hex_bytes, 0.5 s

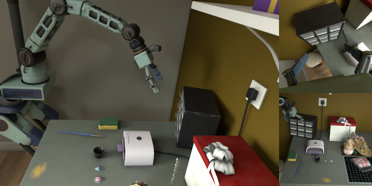R 132 411 899, 54 82 -15, -20 -5 -98, 138. Camera 644, 4 45 89, 100 -9 0

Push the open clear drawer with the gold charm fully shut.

done
